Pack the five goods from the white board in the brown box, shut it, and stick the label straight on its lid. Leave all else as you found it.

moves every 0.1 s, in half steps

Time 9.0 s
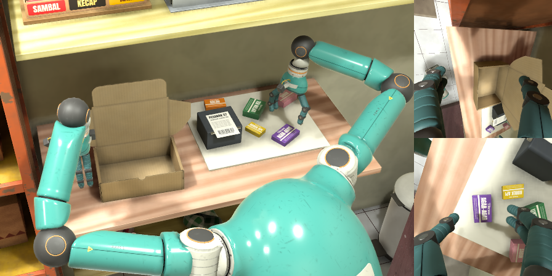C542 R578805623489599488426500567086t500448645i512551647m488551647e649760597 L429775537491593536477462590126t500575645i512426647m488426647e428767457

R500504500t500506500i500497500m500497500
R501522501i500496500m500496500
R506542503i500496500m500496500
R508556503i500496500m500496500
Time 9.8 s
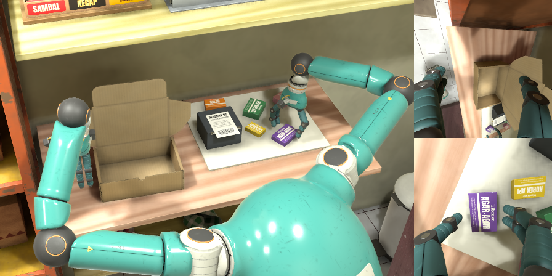C542 R580822624489599488426500567072t500454645i512543647m488543647e651762596 L430775537491593536477462590126t500575645i512426647m488426647e428767457

R500534500t500503500i500495500m500495500
R500520500t500505500i500495500m500495500
Rt500505500i500495500m500495500
Rt500505500i500495500m500495500
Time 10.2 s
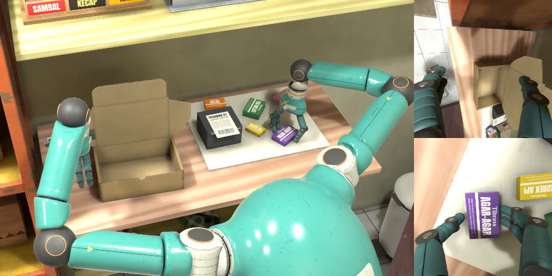C542 R580827624489599489426500567061t500459645i512537647m488538647e651763597 L429775537491593536477462590126t500575645i512426647m488426647e428767457

Rt500505500i500495500m500495500
Rt500505500i500495500m500495500
Rt500505500i500494500m500495500
Rt500499500i500499500m500495500
Rt500503499i500498499m500498499
Rt500507499i500496499m500496499
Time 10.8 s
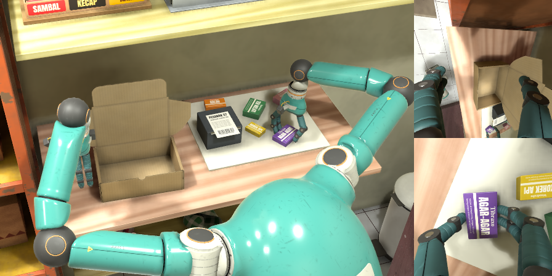C542 R580827624489599489426500567053t500462646i512532647m488532647e651763597 L429775537491593536477462590126t500575645i512426647m488426647e428767457

Rt500511498i500493498m500495498
R500496500m500494499
R499474499i500492499m500493499
R497446500
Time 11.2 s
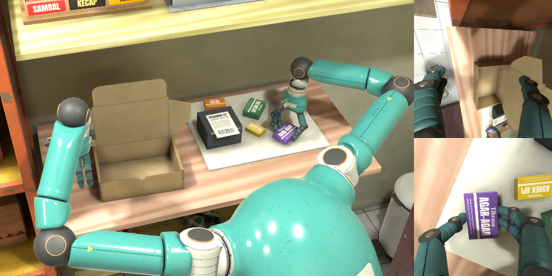C542 R580823624489599489426500567051t500464645i512532646m488532646e651762596 L430775537491593536477462590126t500575645i512426647m488426647e428767457

R497418500
R490402496499502499500
R461416480499510499500
R428442464500518500500e454486531
